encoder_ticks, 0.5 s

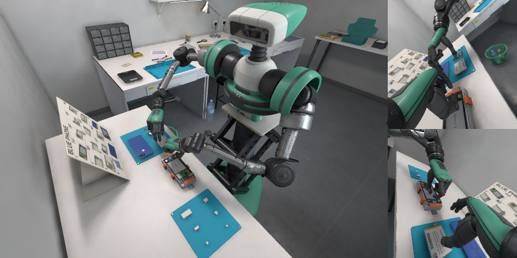R joints 24 80 -41 120 107 -20 -37, 439 -186 874, 18 34 -92, 63 68 38, 73, tips 15 3 124, 24 91 125, 6 92 125, -10 40 66, -21 39 60. L joints 36 23 -45 107 58 -64 -31, 434 -60 854, 10 -19 -98, -18 96 -21, 6, tips 17 -33 106, 18 -63 108, 7 -44 70, -10 -42 61, -22 -41 54. Torso joints 252. Base. Camera 719 472 1527, -45 -60 -66, -81 59 2
2316,2954,1580,3414,3262,1815,1624,73,15,3,124,24,91,125,6,92,125,-10,40,66,-21,39,60,2453,2311,1536,3261,2714,1321,1699,6,17,-33,106,18,-63,108,7,-44,70,-10,-42,61,-22,-41,54,252,0,0,2048

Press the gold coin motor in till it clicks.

2369,2976,1541,3496,2727,1708,2301,71,15,4,124,24,89,125,6,89,125,-10,40,66,-21,39,60,2289,2330,1586,3378,2505,1481,1872,5,18,-32,106,18,-62,108,6,-44,74,-10,-40,66,-22,-40,58,252,0,0,2048
